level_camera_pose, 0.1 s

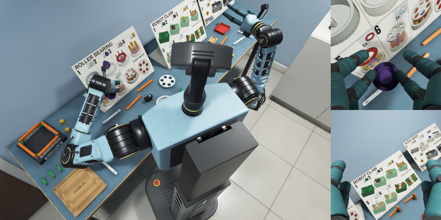R 330 584 907, -38 10 92, 86 39 32, 112, tips 19 -66 131, 19 66 131, -19 66 131, -19 -66 131. L -282 866 697, -8 82 56, 99 1 13, 48, tips 19 32 131, 19 -32 131, -19 -22 134, -19 22 134. Base. Camera 1030, 0 84 54, 100 0 0
R583646477462510592586539532112t500500500i500500500m500500500r500500500 L429717424492582556599501513048t500500500i500500500m500500500r500500500 B500500500

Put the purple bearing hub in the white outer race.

R583646477461509592586539532112 L447720428503582557600500494048m500510498r500489498
